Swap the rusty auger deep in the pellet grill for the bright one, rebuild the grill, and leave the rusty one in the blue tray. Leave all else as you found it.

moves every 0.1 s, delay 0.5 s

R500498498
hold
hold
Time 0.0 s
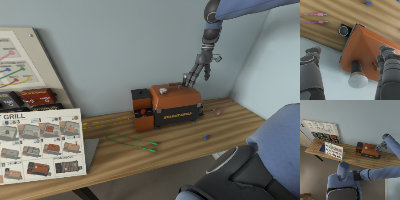C533 R577563406500600500416500446152t500408677i515590678m485590678e634460310 E467533

R499499499
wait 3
R500498498
hold
Rt500501500i500499500m500499500
R500497499t500509500i500491500m500491500
R499494499t500512500i500488500m500488500
R499493498t500511500i500489500m500489500
Rt500509499i500490499m500490499
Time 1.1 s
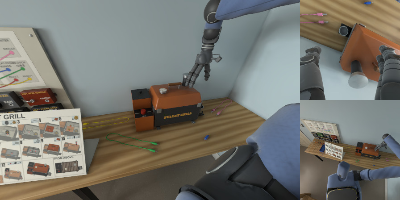C533 R577563406500600500416500446152t500408677i515590678m485590678e634460310 E467533

Rt500507500i500489500m500489500
R500499499t500506500i500489500m500489500
Rt500506500i500489500m500489500
Rt500507500i500489500m500489500
Rt500507500i500489500m500489500
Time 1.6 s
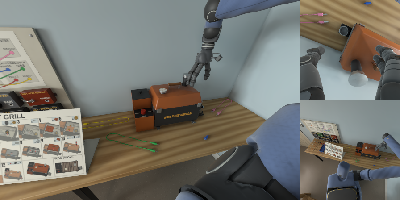C533 R577561406500600500416500445135t500420677i515578679m485578679e633460310 E467533

R499497497t500508500i500489500m500489500
Rt500508500i500489500m500489500
Rt500509499i500488497m500488497
R500498498t500509499i500488492m500488492
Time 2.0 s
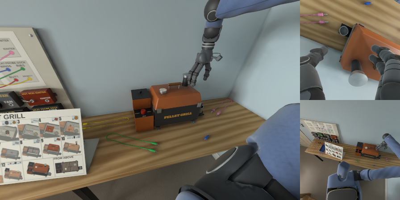C533 R577561406500600500416500445116t500428677i515566678m485566678e633460310 E467533

Rt500509500i500488487m500488487
Rt500509501i500488485m500488485
Rt500512494i500489489m500489489
R499498499t500512490i500490494m500490494
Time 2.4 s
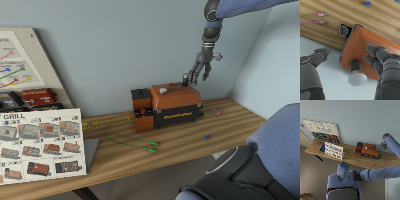C533 R577561406500600500416500446091t500438677i515552678m485552678e633460310 E467533

R499495499t500512486i500491498m500491498
R500492498t500512486i500494499m500494499e501495502
R500488498t500510491i500496500m500496500e502491502
R500485498t500508496e502488503
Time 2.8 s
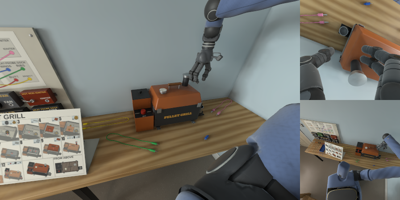C533 R577561406500600500416500446064t500448677i515535664m485535664e633460310 E467533

R499483498t500506499e502486503
R499479499t500505500e502483503
R500477499t500504500e501481502
R500474498e500479501
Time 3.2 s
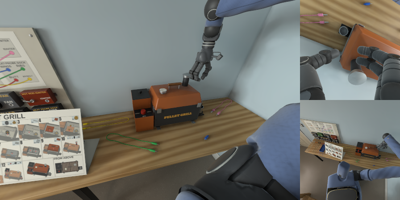C533 R577561406500600500416500445038t500465661i515526660m485526660e633459309 E467533

R499472498e499478500
R499475499e500480501
R500477499e501482502
R500479499e502483503
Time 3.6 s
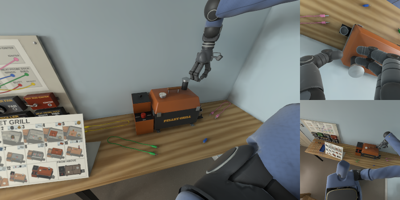C533 R577561406500600500416500446030t500472659i515525660m485525660e633459310 E467533

R500479498e502482502
R499479498e501481502
R499477498e501481502
R499478498e501482503
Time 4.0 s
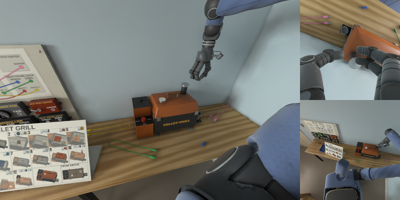C533 R577559406500600500416500445028t500474659i515524660m485524660e633458309 E467533

R500478499e501482502
R500478499e501482502
R500479498e502482502
R499478498e501481502
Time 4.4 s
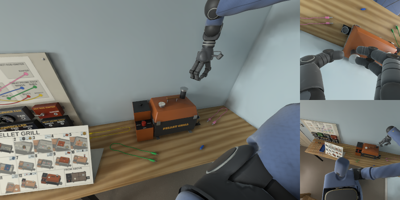C533 R577559406500600500416500445028t500474659i515524660m485524660e632458309 E467533

R499477498e501481502
R499479498e502483503
R500480498e502483503
R500477499e501481502
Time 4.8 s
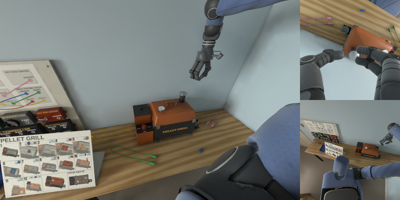C533 R577559406500600500416500445028t500474659i515524660m485524660e632458309 E467533

R500477498e501481502
R499477498e501481502
R499478498e501482502
R499479498e501483502
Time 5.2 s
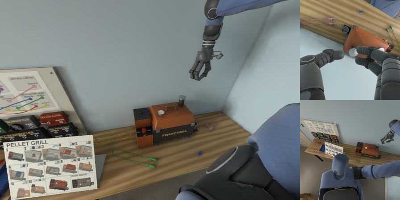C533 R577559406500600500416500446028t500474659i515524660m485524660e633458309 E467533

R500480498e502483503
R500479498e502482503
R499478498e501481502
R499478498e501481502
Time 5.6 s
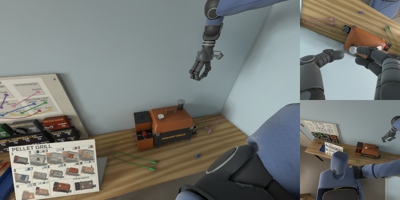C533 R577559406500600500416500445028t500474659i515524660m485524660e632458309 E467533

R499477498e501481502
R500477498e501482503
R500478498e501482502
R500478499e501482502
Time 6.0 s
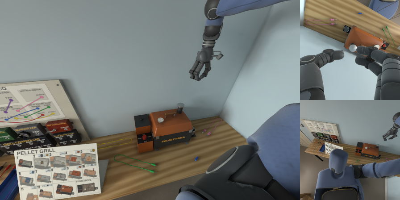C533 R577559405500600500416500446028t500474659i515524660m485524660e632458309 E467533

R499479498e501483503
R499480498e502483503
R499479498e501482503
R500478498e501482502
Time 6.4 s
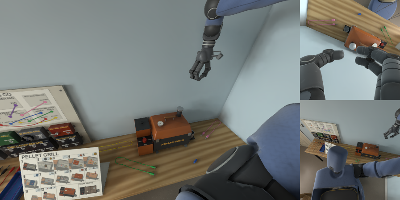C533 R577559405500600500416500445028t500474659i515524660m485524660e632459309 E467533

R500480498e502483503
R499483498e503484504
R499487498e503488504
R500491498e502493503
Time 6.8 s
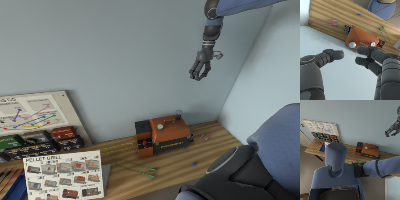C533 R577559405500600500416500446028t500474659i515524660m485524660e632458309 E467533

R500494498e502498502
hold
hold
E501501
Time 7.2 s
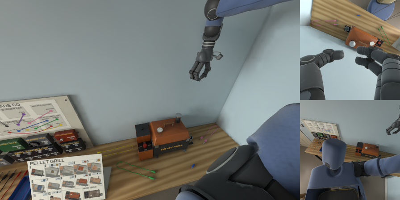C533 R577560406500600500416500446028t500474659i515524660m485524660e633459309 E467533

E516516
E542541
E566564
E572571
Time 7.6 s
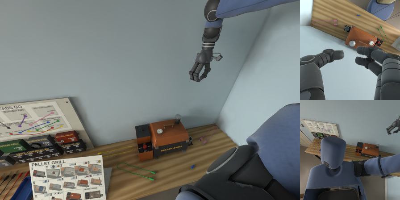C533 R577561405500600500416500446028t500474659i515524660m485524660e633460309 E467533

E555555
hold
hold
hold
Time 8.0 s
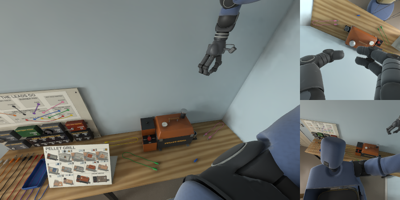C541 R600558394500600500409500458028t500474659i515524660m485524660e643457291 E475541

hold
hold
hold
hold
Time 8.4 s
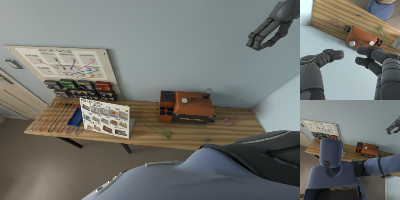C552 R629555374500600500403500475028t500474659i515524660m485524660e651454265 E485551

B498503495
B494509482
B489517466
B484525453
B480531442
R497497496 B478535434
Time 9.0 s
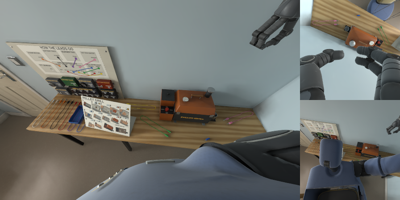C552 R629555374500600500403500476028t500474659i515524660m485524660e651454264 E486552

B478536432
B478536433
B480533439
B483528447
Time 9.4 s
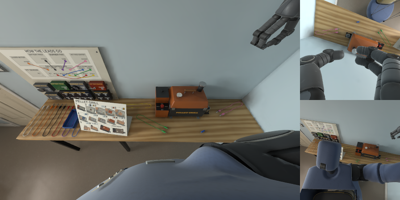C552 R629555372500600500403500476028t500474659i515524660m485524660e650453262 E486552

B487521459
B492512475
hold
hold
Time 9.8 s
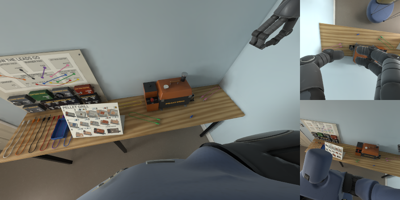C552 R629555374500600500403500476028t500474659i515524660m485524660e651454266 E486552

hold
hold
hold
hold
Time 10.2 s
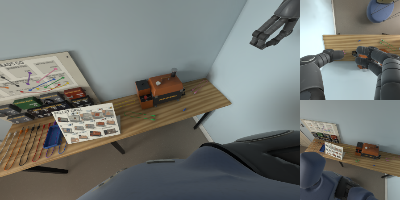C552 R630554375500600501403500476028t500474659i515524660m485524660e652454266 E486552

hold
hold
hold
R499499499
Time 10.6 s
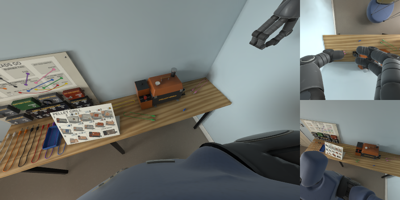C552 R629555374500600500403500476028t500474659i515524660m485524660e651454264 E486552

R499498498
R500499497
R501500497501500500500
R502502498501500501500
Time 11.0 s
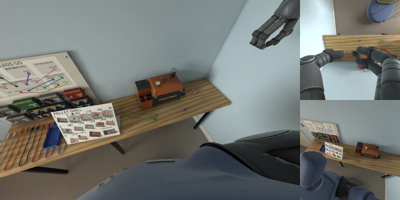C552 R629555374500600500403500476028t500474659i515524660m485524660e651454265 E486552

R503504499
R505506500501500502500e513514501
R505507500e516517499
R506508499502500502500e515517499
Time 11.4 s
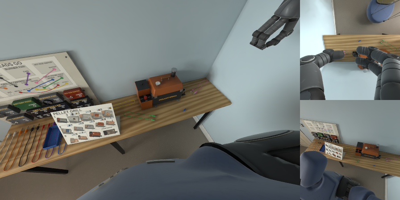C552 R630555374500600501403500476028t500474659i515524660m485524660e652454264 E486552

R506509499502499502500e515518499
R506511500502499502500e517520500
R506513501502500502500e517522501
R506515501502500502500e518524501
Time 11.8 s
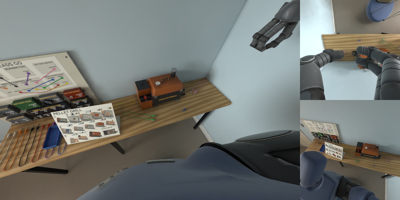C552 R632559374497600502403498476028t500474659i515524660m485524660e656459263 E486552

R506517501502499503500e519527501
R505517503502499503500e519528501
R504519503502499503500e519531502
R503521504502498503500e519532503
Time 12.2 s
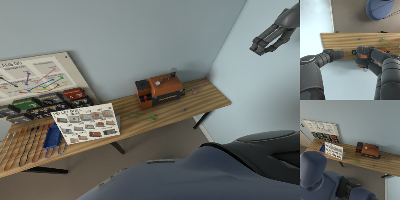C552 R635564375494600505403495475028t500474659i515524660m485524660e663467262 E486552

R501522505503498503500e519534504
R499523505503498503500e519536504
R498524506502498503500e518537507
R496525508502497503500e517539509
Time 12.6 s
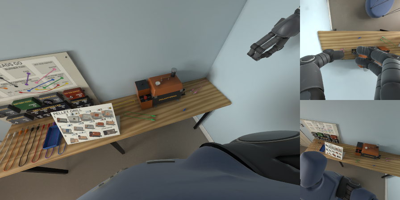C552 R638573377489599507404491473028t500474659i515524660m485524660e671478262 E486552

R493526509502497503500e515538510
R491526510503497503500e513539511
R489526511503497503500e512540512
R486526511503496503500e510540514
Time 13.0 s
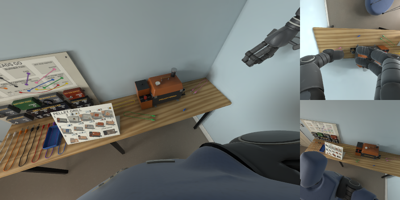C552 R638584380483598510406487470028t500474659i515524660m485524660e678493264 E486552

R483526512503495503500e508539516
R480526514502495503500e506538520
R478525515502495502500e504537522
R476523516503495502500e503537520
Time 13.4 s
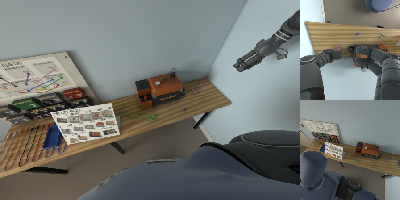C552 R635596385478597512408483465028t500474659i515524660m485524660e684510269 E486552

R473522516503495502500e501535521
R471520516503494502500e499534523
R469520516503494502500e497532524
R468518517504494501500e495530525
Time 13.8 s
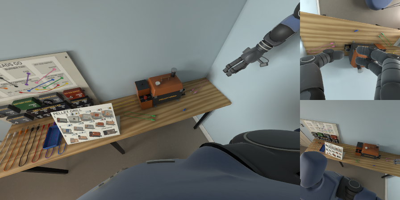C552 R627609391473595514412481457028t500474659i515524660m485524660e687528278 E486552

R466516517504494501500
R465514516503493501500
R464512516503493501500e491524526
R463510515504494501500e490520525
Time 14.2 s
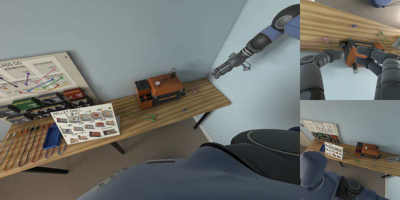C552 R615619399468594515416480449028t500474659i515524660m485524660e687543288 E486552

R464507514504494500500e489518525
R463508513504493500500e487519527
R464505513504493500500e487516525
R465504512504494500500e486514525
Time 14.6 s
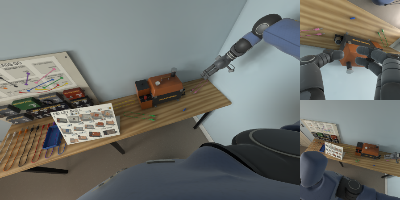C552 R600626407465592515423481440028t500474659i515524660m485524660e683557301 E486552

R466502511503494499500e486512524
R466501510503494499500e485512524
R467500510504494500500e486511521
R469500509504495500500e487508519
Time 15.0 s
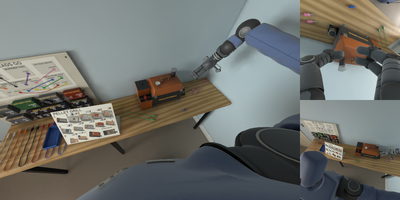C552 R586630413463592517428484432028t500474659i515524660m485524660e679563310 E486552

R472499507503495499500e487506519
R474498506503495499500e487505518
R475497506503496499500e488504516
R477497505503496499500
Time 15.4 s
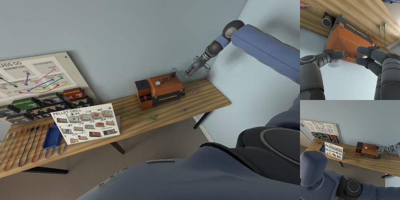C552 R569632419462591518436488424028t500474659i515524660m485524660e670570324 E486552

R479497504503497500500
R483497503502497500500
R485497502502497499500
R487497501e495501506
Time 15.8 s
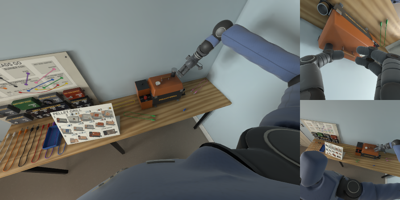C552 R558632423463591519441492419028t500474659i515524660m485524660e664572333 E486552

R490497500501499500500e497498504
R493497500501499500500
R496498499501499500500
hold
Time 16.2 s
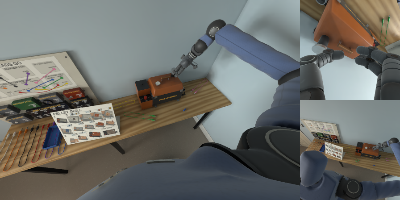C552 R550631425462591520446496416028t500474659i515524660m485524660e660574338 E486552

hold
R496496503500494496500e491494512
R492493508501487492500e482488523
R490496509501485490500e479485526
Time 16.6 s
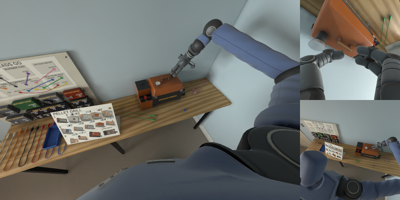C552 R548631426462590520447497415028t500474659i515524660m485524660e659573340 E486552

R491501508501485490500e480481524
R493503507501485490500e481476522
R494502507501484489500e479470523
R492504508500483489500e475468525
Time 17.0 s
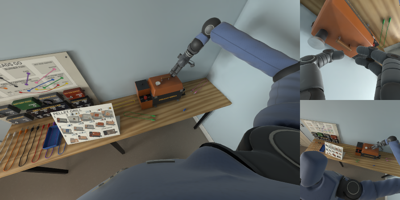C552 R546630428465592518455500411028t500474659i515524660m485524660e654571345 E486552

R491504509500482490500
R490505511499479489500
R489507511497477487500e459457529
R489509511497478488500e457457527
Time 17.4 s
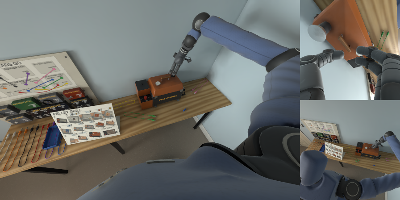C552 R544631431476596511478506403028t500474659i515524660m485524660e646560355 E486552

R490513509498481490500e462467521
R495519504499487493500e472480514
R497522502e483489508
R499517500e492497504
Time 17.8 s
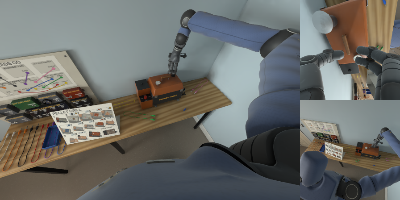C552 R540635436490599503511504401028t500474659i515524660m485524660e631544366 E486552

hold
hold
hold
R498510499e495502503
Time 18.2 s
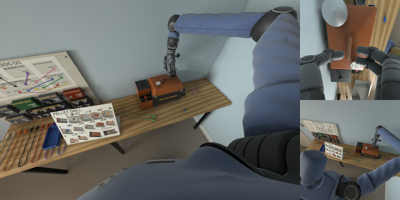C552 R539644439500600500531500405028t500474659i515524660m485524660e620534372 E486552

R497521500500501500500e490498505
R497522500e489496505
R498516499e492494503
R500512498
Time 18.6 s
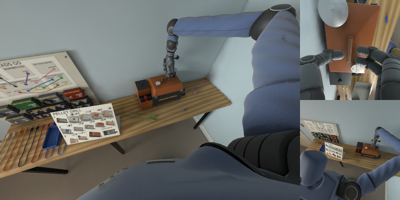C552 R538645440500600500530500405028t500474659i515524660m485524660e619534373 E486552

R500509498
R500505498
hold
hold
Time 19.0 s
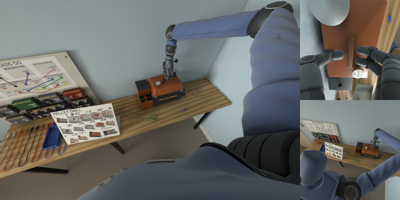C552 R538655440500600500530500404028t500474659i515524660m485524660e615531374 E486552

Rt500504500i500495500m500495500
hold
Rt500504500i500495500m500495500
Rt500503500i500495500m500495500
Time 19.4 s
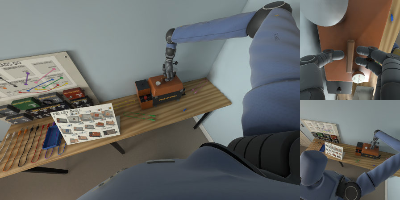C552 R538658440500600500530500404028t500474659i515524660m485524660e615532374 E486552

Rt500503500i500495500m500495500
Rt500503500i500495500m500495500
Rt500504500i500499500m500500499
Rt500504499
Rt500503498i500496498m500496498
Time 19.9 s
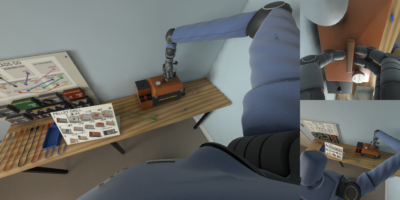C552 R538658440500600500530500404019t500478659i515520660m485520660e615532374 E486552

Rt500510493i500489494m500488495
Rt500516488i500482490m500482491
Rt500518488i500482490m500482491
Rt500518488i500482490m500482491
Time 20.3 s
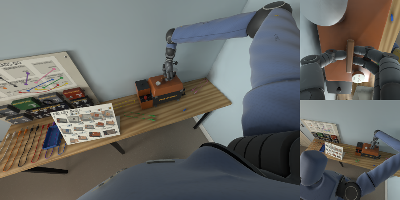C552 R538658440500600500530500404014t500481659i515517661m485517661e615532375 E486552

hold
hold
R499492499
R499485499
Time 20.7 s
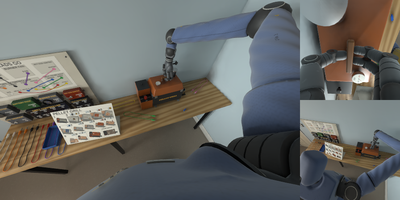C552 R538658440500600500530500404009t500483658i515515660m485515659e615532374 E486552

R499474499
R499462499
R500451498e501477495
R503441496e502472493
R517448493500500499500e509468487
R533465490e520476482
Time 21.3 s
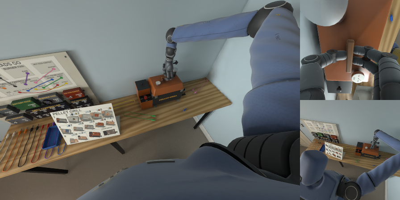C552 R538654439500600500530500404010t500483658i515515660m485515660e616530373 E486552

R545485487e531493479
R550497486e534504479
R550503486e535509478
R548503486e534509477
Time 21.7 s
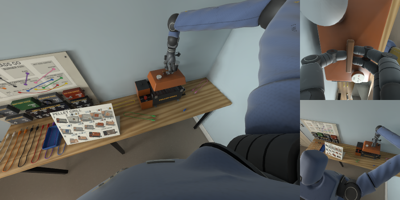C552 R541634439500600500530500404010t500483658i515515661m485515660e620518369 E486552

R548502485e532508476
R547501485e531509475
R548501485e531512474
R548501485e530512473
